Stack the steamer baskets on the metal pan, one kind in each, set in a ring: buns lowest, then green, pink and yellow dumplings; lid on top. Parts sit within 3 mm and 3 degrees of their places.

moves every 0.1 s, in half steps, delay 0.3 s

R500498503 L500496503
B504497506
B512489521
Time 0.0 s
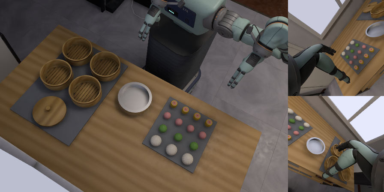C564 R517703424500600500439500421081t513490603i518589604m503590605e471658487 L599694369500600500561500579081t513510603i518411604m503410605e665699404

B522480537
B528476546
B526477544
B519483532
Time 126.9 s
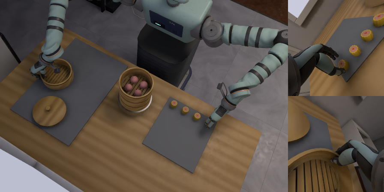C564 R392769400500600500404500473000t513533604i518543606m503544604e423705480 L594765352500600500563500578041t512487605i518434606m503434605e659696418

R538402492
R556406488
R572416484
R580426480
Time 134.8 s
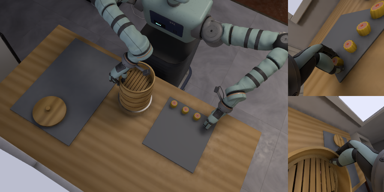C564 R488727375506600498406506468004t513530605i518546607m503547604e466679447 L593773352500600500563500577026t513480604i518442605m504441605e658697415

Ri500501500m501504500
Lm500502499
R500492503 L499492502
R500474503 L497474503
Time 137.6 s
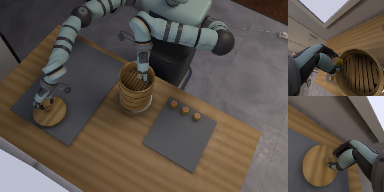C564 R409756358501600500422501437028t512519604i518560606m504559605e443711447 L506710375501600500480500598021t512477604i517444605m503443605e579672392

L496536502
R505496504 L504520501
hold
hold
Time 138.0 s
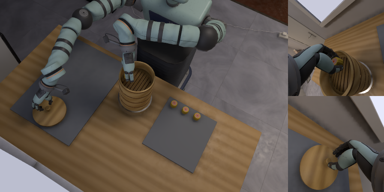C564 R408757358501600500422500437028t512519604i518560606m504559605e444712446 L496719378501600500476500597021t512477604i517445605m503443605e566673396

hold
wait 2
R507494503 L506498499
R509494505 Lt501490498i500506499
hold
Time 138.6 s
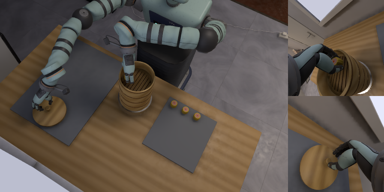C564 R408757358501600500422500437028t512519604i518560606m504559605e444712446 L496720378500600500477500597021t512477604i517445605m503443605e566674395

hold
hold
L503516500499498502500
L504536498
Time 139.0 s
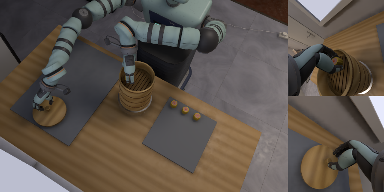C564 R408757358501600500422500437028t512519604i518560606m504559605e444712446 L497721378500600500477500597021t512477604i517444605m503443605e566674395

L504538498
L503532500
L502516501
hold
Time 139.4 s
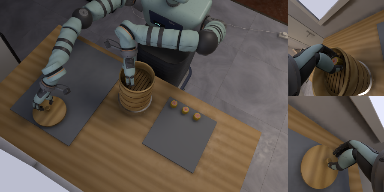C564 R408757358501600500422500437028t512519604i518560606m504559605e444712446 L497726377500600500476500597021t512477604i517444605m503443605e566676394

hold
hold
Lt501493498i500505498
Lt500498500i500502500m500501500
Lt500501500i500499500m500499500
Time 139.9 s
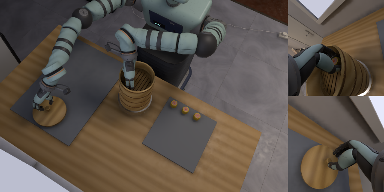C564 R408756358501600500422500437028t512519604i518560606m504559605e444712446 L497729377500600500476500597021t512477604i517444605m503443605e566677392

Lt500501500i500498500m500498500
Lt500501500i500498500m500498500
Lt500502500i500498500m500497500
Lt500506500i500494500m500495500
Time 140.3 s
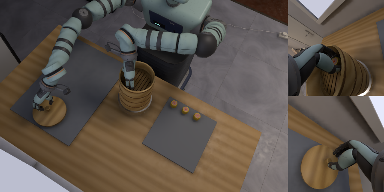C564 R408757358501600500422500437028t512519604i518560606m504559605e444712446 L497729377500600500476500597024t512479604i518443605m503442605e566677392

L503498503t500506500i500494500m500494500
Lm500497500
hold
L502492501
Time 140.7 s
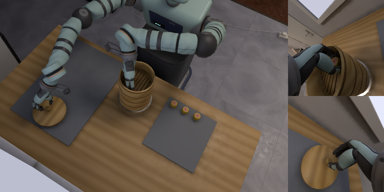C564 R408757358501600500422500437028t512519604i518560606m504559605e444712446 L497729377500600500476500597032t512482604i518439605m503438605e566677392

L502472501
L503448503
L509422502e504480514
L518408499500502500500e516478513
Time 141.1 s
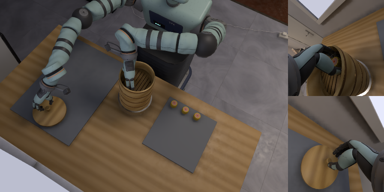C564 R408757358501600500422500437028t512519604i518560606m504559605e444712446 L497728377500600500476500597037t512485604i518436605m503436605e566677393

L548424492500508500500
L578452483500514500500
L597484478500522500500
L606508480500526500500
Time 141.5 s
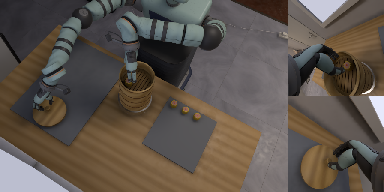C564 R408757358501600500422500437028t512519604i518560606m504559605e444712446 L500712377500600500477500597037t512486604i518436605m503436605e568672396

L606524480501530498500
L603534481501530498500e614562461
L599542480500530497500
L598548481500530497500
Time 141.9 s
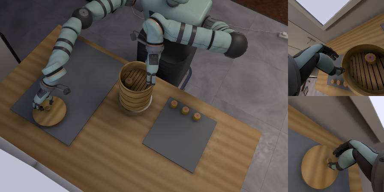C564 R408757358501600500422500437028t512519604i518560606m504559605e444712446 L520710372499600500495500600037t512486604i518436605m503436605e591672390

L595552481501530498500
L591554483500530500500
L588558484500530500500
L587562485501530498500
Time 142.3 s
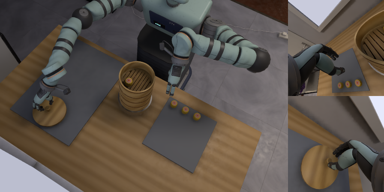C564 R408757358501600500422500437028t512519604i518560606m504559605e444712446 L542720368500600499518501598037t512486604i518436605m503436605e617686385

L581566486501532498500
L577570488501532498500
L573574487500530500500
L564578488500526500500
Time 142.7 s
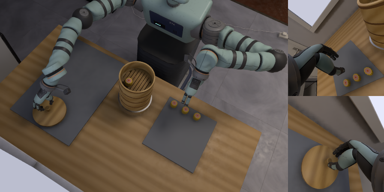C564 R409756358501600500422500437028t512519604i518560606m504559605e444712446 L561735364499600500540501592037t512486604i518436605m503436605e642698394

L550580492500520500500
L538576495500514500500
L523560498500508500500
L510540500
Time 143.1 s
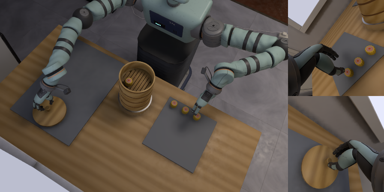C564 R409756358501600500422500437028t512519604i518560606m504559605e444712446 L576752360500600500559500581037t512486604i518436605m503436605e657701410

L502518501
hold
hold
hold
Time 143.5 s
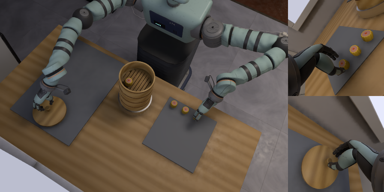C564 R409757358501600500422500437028t512519604i518560606m504559605e444712446 L581765360500600500563500578037t512486604i518436605m503436605e658701413

hold
L497496503
L496494505
L497494503
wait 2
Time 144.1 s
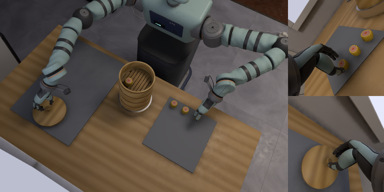C564 R409756358501600500422500437028t512519604i518560606m504559605e444712446 L580765360500600500563500578037t512486604i518436605m503436605e658701413

L500518503500502500500t500503500i500498500m500497500
L499536502i500497500
L500538500m500497500
L502530501
L500514503
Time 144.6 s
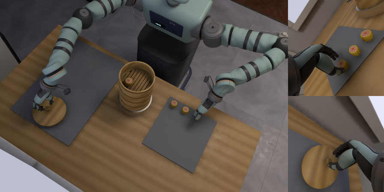C564 R409756358501600500422500437028t512519604i518560606m504559605e444712446 L580766360500600500563500578038t512486604i518435605m503435605e658701412

L499502504
hold
hold
Lt500496500i500503500m500503500
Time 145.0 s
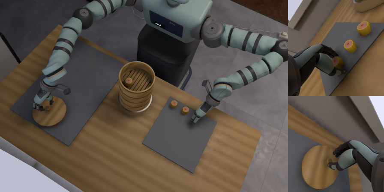C564 R409757358501600500422500437028t512519604i518560606m504559605e444712446 L580773359500600500563500577043t512488604i518433605m503432605e657702410

Lt500491500i500509500m500508500
Lt500488500i500512500m500512500
Lt501499500i500501500m500501500
Lt501495499i500502499m500500499
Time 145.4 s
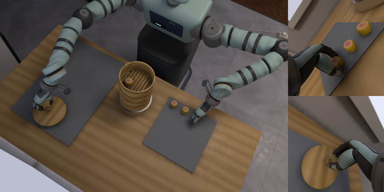C564 R409756358501600500422500437028t512519604i518560606m504559605e444712446 L580773359500600500563500577040t512487604i518434605m503434605e657702410

Lt501491498i500505498m500500499
L500494503t501488497i500508498m500504499
L497474503t501490498
L493450505
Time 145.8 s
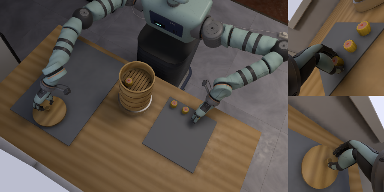C564 R409756358501600500422500437028t512519604i518560606m504559605e444712446 L580773359500600500563500577028t513480604i518440605m503439605e657702410

L477430510498498499500i499507499
L458416517498492499500i499508499
L444412522500488500500m500503500
L437414524500484500500
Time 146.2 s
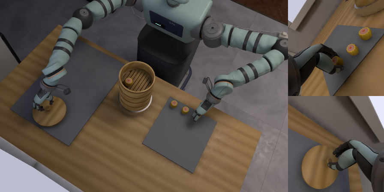C564 R409756358501600500422500437028t512519604i518560606m504559605e444712446 L579766360500600500563500578024t513478604i518441605m503441604e657701411

L436416525500482500500t501491498
L433418526500480500500e442490432
L432422527500480500500
L429422527500480500500t500490498i500508498m500503499
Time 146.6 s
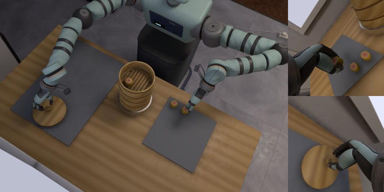C564 R409757358501600500422500437028t512519604i518560606m504559605e444712446 L567748364500600500555500584023t513478604i517443605m503442605e653701405

L426426528500480500500
L426428528498480499500
L425430529498480499500
L422432532499480502500
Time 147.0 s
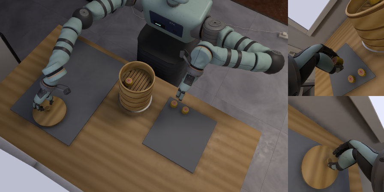C564 R409756358501600500422500437028t512519604i518560606m504559605e444712446 L551731370500600500541500591021t513477604i517443605m503443605e639697391

L420436533499480502500
L417444533500482500500
L417462533500484500500
L422484530499488502500
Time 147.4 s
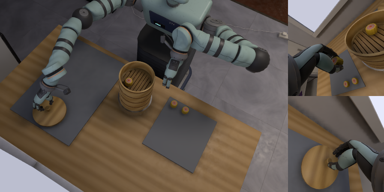C564 R408757358501600500422500437028t512519604i518560606m504559605e444712446 L534717376500600500527500596021t512477604i517443605m503443605e616685384

L444518522499492502500
L469546513
L491548505
L500536503500500503500
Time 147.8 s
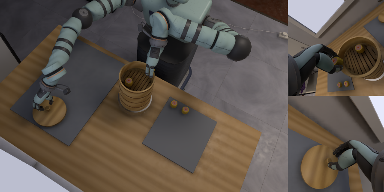C564 R408757358501600500422500437028t512519604i518560606m504559605e444712446 L516711382501600500516500599021t512477604i517443605m503443605e595674388

L503518503
L502502501
hold
hold
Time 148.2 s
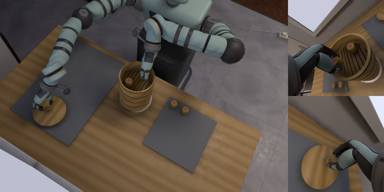C564 R408757358501600500422500437028t512519604i518560606m504559605e444712446 L514720383500600500514500599021t512477604i517443605m503443605e590676387

hold
hold
L503498503
L506498502t502491498
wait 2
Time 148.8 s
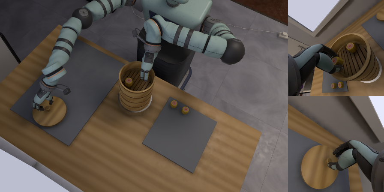C564 R408757358501600500422500437028t512519604i518560606m504559605e444712446 L514721383500600500515500599021t512477604i517443605m503443605e590677386

hold
L500518500
L498536499
L500538500
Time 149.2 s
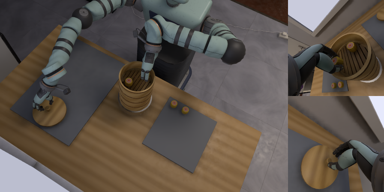C564 R408757358501600500422500437028t512519604i518560606m504559605e444712446 L514721383500600500515500599021t513477604i517443605m503443605e590677386

L502530501
L500516503
L500504503
hold
